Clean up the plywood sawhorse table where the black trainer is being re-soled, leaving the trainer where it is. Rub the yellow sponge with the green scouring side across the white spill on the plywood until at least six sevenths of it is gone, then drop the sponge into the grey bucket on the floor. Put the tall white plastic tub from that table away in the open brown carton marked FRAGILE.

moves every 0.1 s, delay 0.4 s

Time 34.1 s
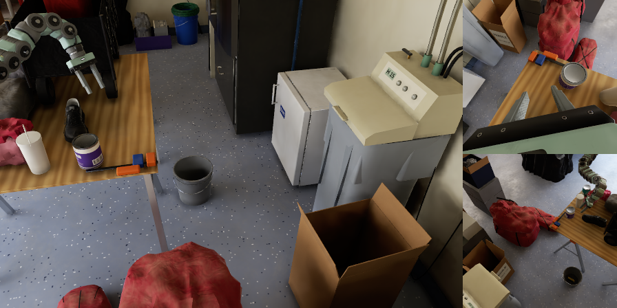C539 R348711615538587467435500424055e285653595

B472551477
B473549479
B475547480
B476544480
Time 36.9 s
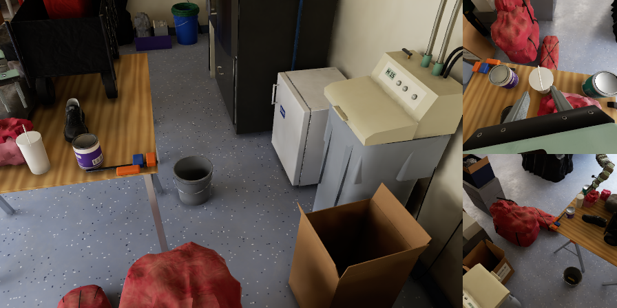C539 R284713578528587459418500443051e219654577

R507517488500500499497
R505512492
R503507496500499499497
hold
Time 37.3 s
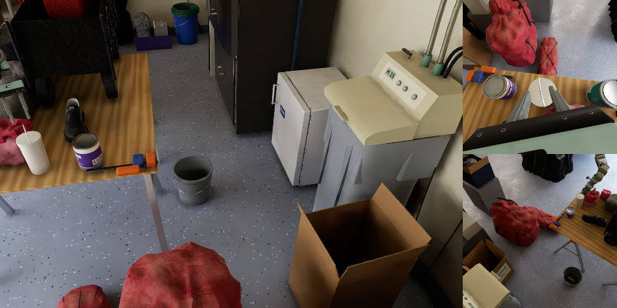C539 R291720567526587457415499447045e225659570

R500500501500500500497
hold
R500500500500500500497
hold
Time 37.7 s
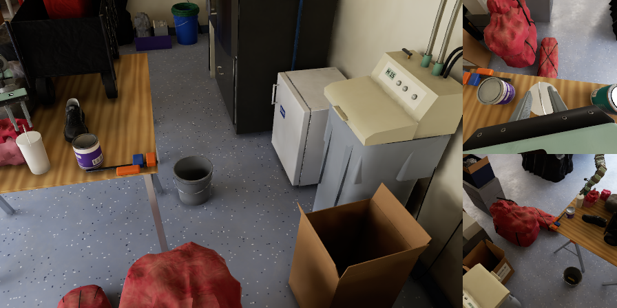C539 R293725563527586457416500446039e225662568

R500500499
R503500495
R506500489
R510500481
